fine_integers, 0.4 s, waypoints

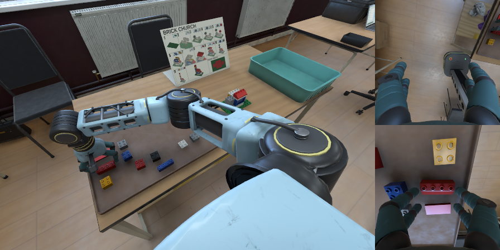R 517 -9 32, 9 -2 -100, 22 97 0, 67, tips 18 -42 131, 19 41 131, -19 41 131, -19 -41 131. L 397 340 314, 0 0 -100, 0 -100 0, 112, tips 19 66 131, 19 -66 131, -19 -66 131, -19 66 131. Head -44 50. Camera 109 -52 555, 46 -45 -77, -70 -72 0
51668,-906,3163,3451,30336,-165,6723,1812,-4223,13086,1857,4120,13114,-1857,4080,13117,-1857,-4103,13110,39692,33950,31398,31407,6,-35,11170,1856,6610,13104,1857,-6608,13104,-1857,-6608,13104,-1857,6614,13101,-7692,8728

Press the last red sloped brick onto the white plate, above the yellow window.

51656,-915,2518,3457,30321,-149,6875,1812,-4295,13084,1857,4258,13110,-1857,4216,13114,-1857,-4256,13105,39697,33972,31399,31404,14,-38,11170,1856,6611,13104,1857,-6608,13104,-1857,-6608,13104,-1857,6614,13101,-7684,8729
